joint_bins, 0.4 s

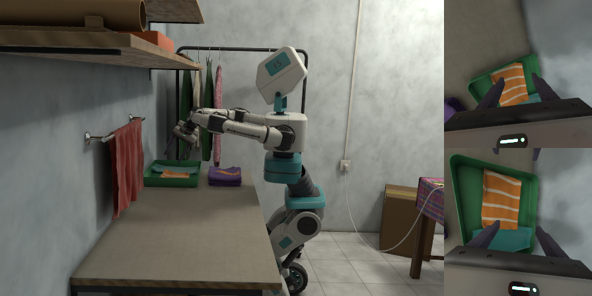R joints 96 30 -88 72 -99 70 -50, 680 -151 904, 46 16 -88, 88 2 47, 100. L joints 102 12 -99 73 -101 71 154, 645 26 898, 48 -6 -87, 88 1 48, 76. Torso joints 244. Base. Camera 65 1847 1349, 16 -97 -20, -99 -17 3

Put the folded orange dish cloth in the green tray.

137 140 131 152 131 142 148 213 139 146 133 163 134 140 132 219 128 128 128 128
